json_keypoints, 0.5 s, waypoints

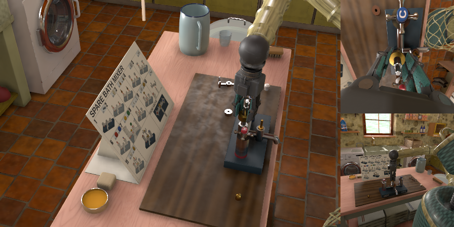R 634 -72 1012, 0 0 -100, -86 51 0, 36. Base. Camera 796 1008 1925, 6 -75 -65, -100 -7 0
{"arm": {"points": [633.9, -72.4, 1132.2, 658.0, -86.4, 1012.2, 610.1, -57.8, 1012.2]}, "base": [0.0, 0.0, 0.000]}

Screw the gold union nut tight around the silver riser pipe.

{"arm": {"points": [633.8, -72.9, 1100.5, 642.7, -77.7, 980.5, 625.5, -67.5, 980.5]}, "base": [-0.1, 0.0, 0.000]}
